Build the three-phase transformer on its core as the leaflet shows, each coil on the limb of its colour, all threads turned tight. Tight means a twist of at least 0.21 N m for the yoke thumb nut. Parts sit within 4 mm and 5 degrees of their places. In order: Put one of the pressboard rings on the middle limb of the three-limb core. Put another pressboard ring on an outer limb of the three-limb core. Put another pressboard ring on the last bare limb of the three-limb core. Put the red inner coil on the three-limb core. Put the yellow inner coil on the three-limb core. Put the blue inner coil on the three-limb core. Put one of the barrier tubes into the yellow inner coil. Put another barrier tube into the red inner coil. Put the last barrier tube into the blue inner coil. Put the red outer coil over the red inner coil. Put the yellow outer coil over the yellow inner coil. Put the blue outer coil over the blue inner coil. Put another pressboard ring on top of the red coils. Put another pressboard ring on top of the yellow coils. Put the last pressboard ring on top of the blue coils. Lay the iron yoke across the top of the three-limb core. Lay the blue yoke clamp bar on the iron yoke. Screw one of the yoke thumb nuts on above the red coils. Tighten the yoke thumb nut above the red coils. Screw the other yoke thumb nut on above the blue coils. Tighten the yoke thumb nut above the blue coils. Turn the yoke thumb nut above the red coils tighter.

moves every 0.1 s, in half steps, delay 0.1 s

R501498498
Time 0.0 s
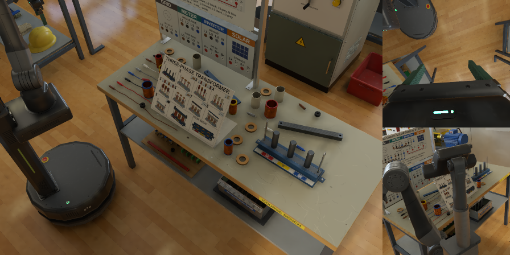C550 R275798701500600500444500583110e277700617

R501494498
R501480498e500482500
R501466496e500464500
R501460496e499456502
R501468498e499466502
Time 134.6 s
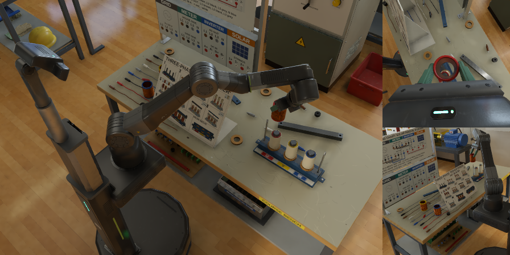C550 R578794510475584548589500546059e500733493

R495556480
R496540493
R496518498
hold
hold
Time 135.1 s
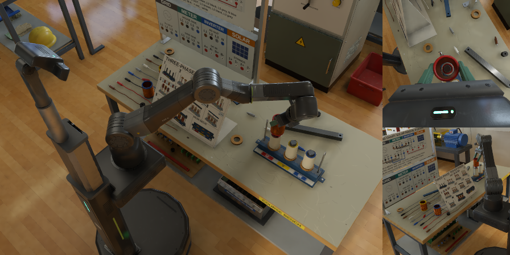C550 R577806506474584548588500548059e502736492

R497512503
R496528504
R496530504
R497524500501500499500
R497530500
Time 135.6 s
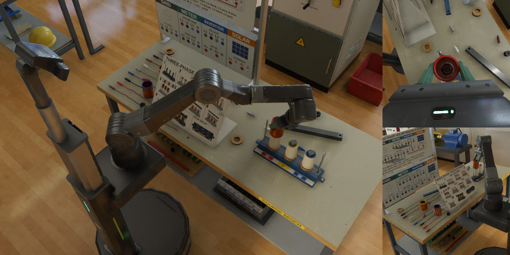C550 R577812506474584548588500548059e503737493

R496540498
R497552500
R497558500
R497554500
R497542500
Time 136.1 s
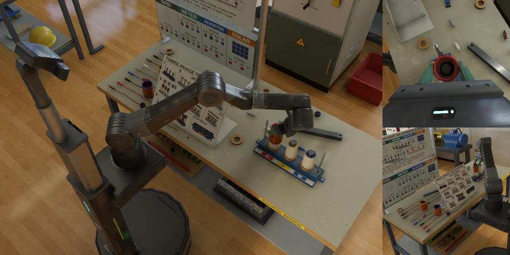C550 R577826506474584548588500548059e506743493

R496526498
R496518498
hold
R497500500
R497496500
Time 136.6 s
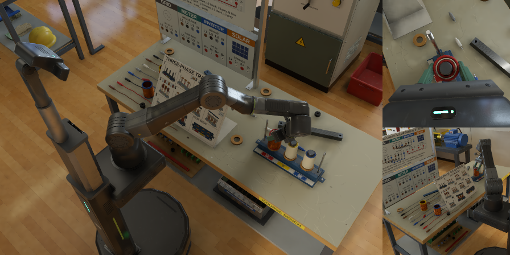C550 R577832506474584548588500548059e507745492

hold
R497498500500500500510
R497498500500500500509
hold
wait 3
R497494500
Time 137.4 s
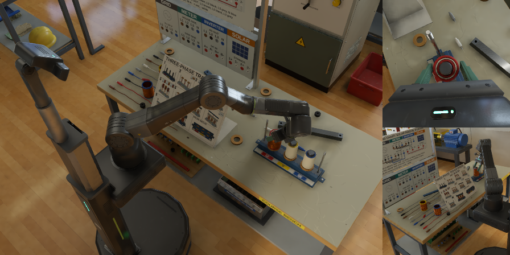C550 R577832506474584548588500548068e507745493

R497476500
R494454503500500500514
R486442511499496499500
R473446523497492500500
R452458543496484498500
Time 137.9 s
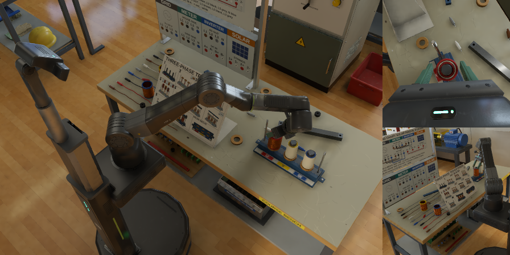C550 R575823508473584547587500549076e503738494

R438472562494478497500
R430486578496474496500
R435500585496472496500
R439510586496472498500
R440516588496474498500
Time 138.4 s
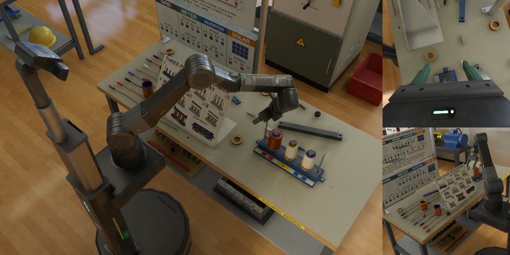C550 R560819527467587537574500567082e494727508

R442518586497476497500
R440520588500478497500
R442520589500480497500
R442520589500482500500
R437518588500484500500
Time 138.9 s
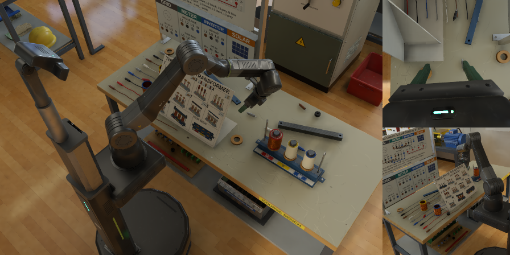C550 R544825551462588527558500581082e487724523

R433516583501486501500
R425510578501488501500
R419510572501490501500
R414506569501492501500
R412502567501494501500
